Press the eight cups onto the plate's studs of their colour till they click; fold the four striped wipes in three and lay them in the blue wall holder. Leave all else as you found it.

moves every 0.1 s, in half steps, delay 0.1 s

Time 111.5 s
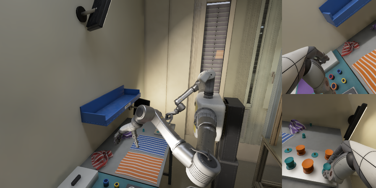C516 R570698646474588461412495547007t516534634i517567636m507549568r489546560e664594671 L481631446500600500595500469104t509510633i525388635m507387635r489387631e561614378

Rt500500499
Ri501501500
Rt500499500i500501500
Rt500498500i500503500
Rt499493500i500506499m500499504r500499503
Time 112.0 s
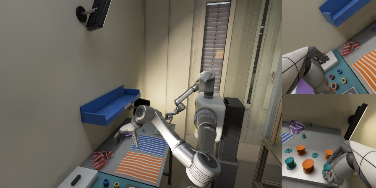C516 R570698646474588461412495547011t516532634i518569636m507549568r489546560e664594671 L481631446500600500595500469104t509510633i525388635m507387635r489387631e561614378

Rt498491500i499509499m500499506r500498506
Rm499500506r500497507
Ri499503500m499500507r500499506
R504496501m500499506r500500505
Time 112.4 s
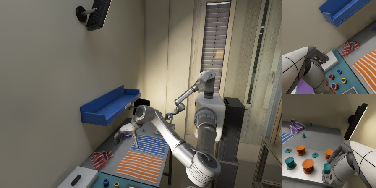C516 R570698646474588461412495547023t514524634i517578635m507548573r489544566e664594671 L481631446500600500595500469104t509510633i525388635m507387635r489387631e561614378

R504486501m500499504r500500503
R502474499m500500502r500500502
R499462498e500464494
R492454496m500500501e496462493
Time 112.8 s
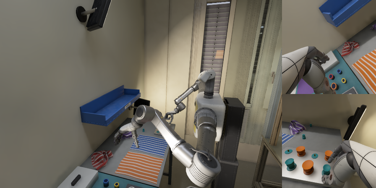C516 R570696647474588461412495547024t514523634i516579635m507547579r489543571e663591670 L481631446500600500595500469104t509510633i525388635m507387635r489387631e561614378

R481464494500502500500
R470478491
R461484492499504503500
R456488489501506502500
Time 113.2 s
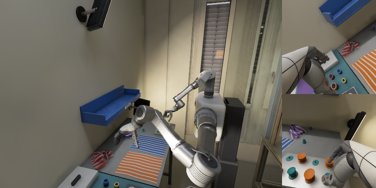C516 R566689645474588461412495548024t514523634i516579635m507547580r489544571e661587670 L481631446500600500595500469104t509510633i525388635m507387635r489387631e562614378

R440494484501508502500
R421496478501508502500e483606518
R410498478500508500500
R409498476500510500500
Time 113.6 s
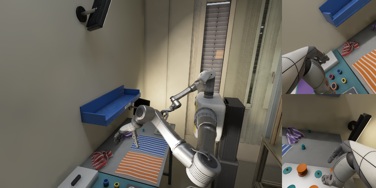C516 R553688642471588463415494552024t514523634i516579635m507547580r489544571e659600673 L481631446500600500595500469104t509510633i525388635m507387635r489387631e561614378

R410496478501510502500
R410496478501510504500
R411498481501512504500
R410502484501514502500
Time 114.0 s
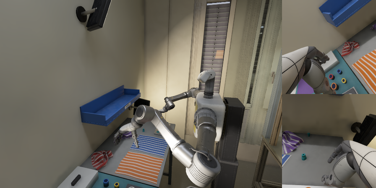C516 R534687638469588465418494558024t514523634i516579635m507547580r489544571e648623674 L481631446500600500595500469104t509510633i525388635m507387635r489387631e561614378

R410508490501514502500
R408512495503514501500
R410514501503516501500
R410514501501518502500e409546476
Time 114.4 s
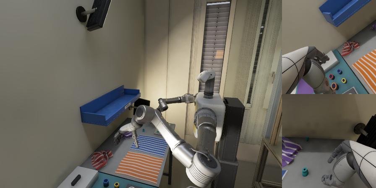C516 R514689635465588468424494565024t514523634i516579635m507547580r489544571e631639672 L481631446500600500595500469104t509510633i525388635m507387635r489387631e562614378

R412516502501518502500e411536473
R412516502503518501500
R410516503503518501500
R410516503501518502500
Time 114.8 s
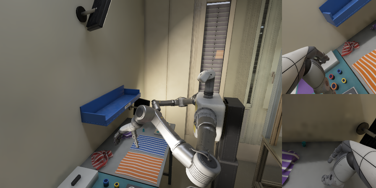C516 R495693635462588472432494573024t514523634i516579635m507547580r489544571e612647666 L481631446500600500595500469104t509510633i525388635m507387635r489387631e562614378

R410516503501518502500
R413516504503518501500
R413516504503516501500
R417518503501516502500
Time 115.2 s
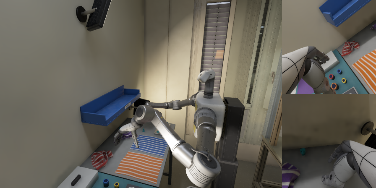C516 R476696635459588476441494580024t514523634i516579635m507547580r489544571e594652657 L481631446500600500595500469104t509510633i525388635m507387635r489387631e562614378

R424516500501514502500
R435512496503512501500e436508448
R448510490e445504455
R457510485501506502500e455490467
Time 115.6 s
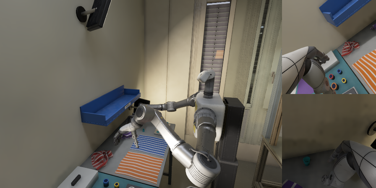C516 R459699634458588480448494585024t514523634i516579635m507547580r489544571e579653647 L481631446500600500595500469104t509510633i525388635m507387635r489387631e562614378

R466508486e459478478
R475506487501502502500e463474483
R482504491e472480486
R489500493e482486489
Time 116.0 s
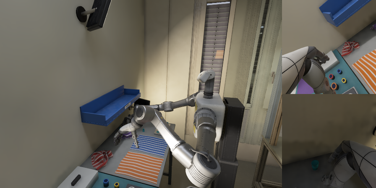C516 R451701631457588481450494586024t514523634i516579635m507547580r489544571e570649642 L481631446500600500595500469104t509510633i525388635m507387635r489387631e562614378

R497500497e489494493
Re494498496
hold
hold
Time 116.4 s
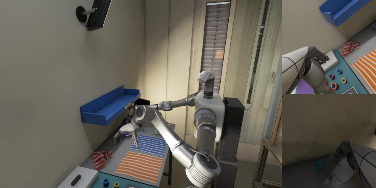C516 R449702629457588482450493586024t514523634i516579635m507547580r489544571e568647641 L481631446500600500595500469104t509510633i525388635m507387635r489387631e562614378

hold
hold
R503500503
hold
R503498503
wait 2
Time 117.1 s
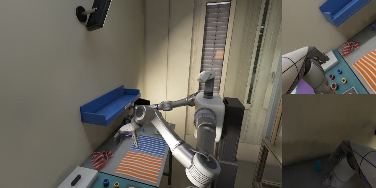C516 R449702630457588482450493586024t514523634i516579635m507547580r489544571e568647641 L481631446500600500595500469104t509510633i525388635m507387635r489387631e562614378

R497498499i500501500
R492500496e484488491
R487500492t500505500i500496500m500500499r500500499e477482487
R482500489t500501500i500500501m500500501r500499500e473482482
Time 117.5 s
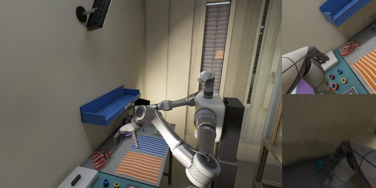C516 R447702629457588482450493586024t514523634i516579635m507547580r489544571e567646640 L481631446500600500595500469104t509510633i525388635m507387635r489387631e562614378

R481500487t500501500i500499500m500500501r500500501e473486477
R482498489501500502500t501507499i501493499m500500499r500500499e473486477
R487498494t500500501i500498500m500501500r500501500e477484482
R492500496t500498500e483486487
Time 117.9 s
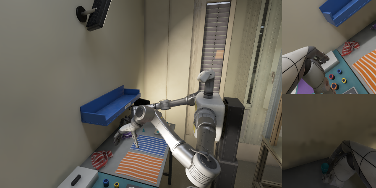C516 R443703627456588482450493586016t515528634i517574635m507547579r489544571e562643637 L481631445500600500595500469104t509510633i525388635m507387635r489387631e562614378

R497498499m500500501r500500501
hold
hold
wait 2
R504498499t500503501i499496500
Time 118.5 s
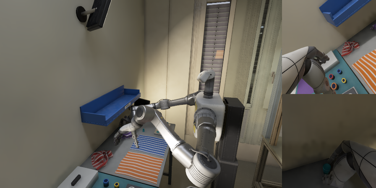C516 R442703627456588482450493586021t514524634i517577636m507547580r489544572e560641636 L481631446500600500595500469104t509510633i525388635m507387635r489387631e562614378

Rt501506501i500492500
Rt501509501i500490500
Rt502510500i501489500
Rt501506500i501494500
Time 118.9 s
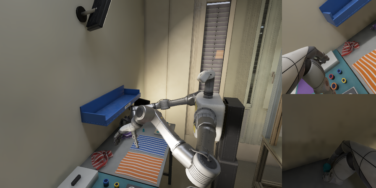C516 R442703626456588482450493586010t515531635i516568636m507547580r489544572e561641636 L481631446500600500595500469104t509510633i525388635m507387635r489387631e562614378

Rt500503499i500496499
Rt501507498i501492497m500500498r500500498
Rt501511496i502488496m500500496r500500497
Rt501513496i502488496r500500497
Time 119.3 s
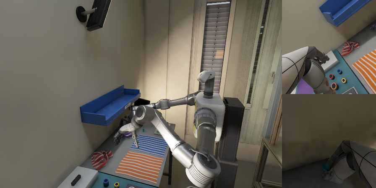C516 R442703626456588482450493586008t516532635i517566636m507547579r489544570e561641636 L481631446500600500595500469104t509510633i525388635m507387635r489387631e562614378

Rt501514496i502488496m500500497r500500497
Rt501513497m500500497r500500497
Rt501512497m500500497r500500497
Rt501512497m500500497r500500497
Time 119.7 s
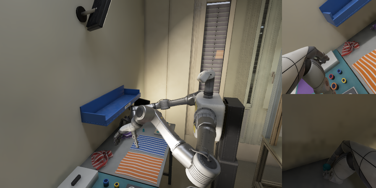C516 R442703626456588482450493586005t516534634i517565635m507547575r489544566e561641636 L481631446500600500595500469104t509510633i525388635m507387635r489387631e562614378

Rt501511497m500500497r500501497
Rt501511497m500500497r500501497
Rt501511497m500500497r500501497
R504496501t501511497m500500497r500501498
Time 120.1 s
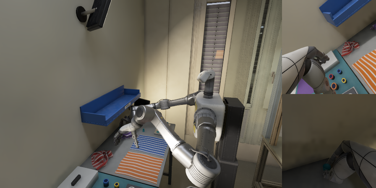C516 R442703626456588482450493586005t516535634i517564635m507547571r489545562e561641636 L481631446500600500595500469104t509510633i525388635m507387635r489387631e562614378

R506490500t501511497m500501497
R515486501t501511497r500502499
R535484503t501511497
R554486505t501511497
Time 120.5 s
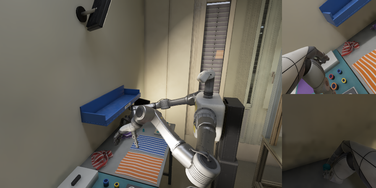C516 R444701626456588482450492586005t516535634i517564635m507548568r489547561e561641638 L481631446500600500595500469104t509510633i525388635m507387635r489387631e562614378

R571488504497500499500t501511497
R579490503t501511497
R583492504t501511497
R582490504t501511497
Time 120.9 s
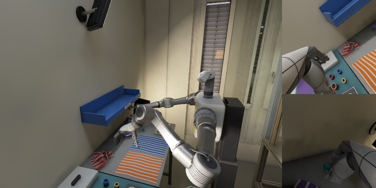C516 R458699627456588482450493586005t516535634i517564635m507548568r489547560e571641648 L481631446500600500595500469104t509510633i525388635m507387635r489387631e562614378

R584490505499494498500t501511497
R585488507499488498500t501511497
R587484513499480498500t501511497
R586480517499472498500t501511497
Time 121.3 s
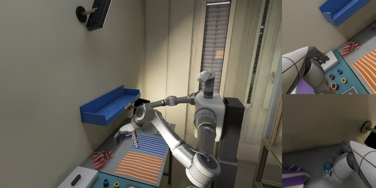C516 R475696628457588480446493584005t516535634i517564635m507548568r489547560e584639658 L481631446501600500595500469104t509510633i525388635m507387635r489387631e562614378

R585478520497468499500t501511497
R585478520497466499500t501511497
R587478519497466499500t501511497
R586476517497466499500t501511497
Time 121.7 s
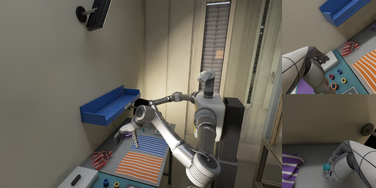C516 R492692631463588471429493570005t516535634i517564635m507548568r489547560e602631669 L481631446500600500595500469104t509510633i525388635m507387635r489387631e562614378

R584478518497466497500t501511497
R584478518497466497500t501511497
R587480515497470499500
R590486512498472501500
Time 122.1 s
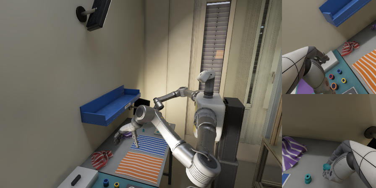C516 R510688634472588463415495552005t516535634i517564635m507548568r489547560e618618675 L481631446500600500595500469104t509510633i525388635m507387635r489387631e562614378

R592494509498476501500
R593496507497480499500
R594498502497480499500
R589498500498480501500
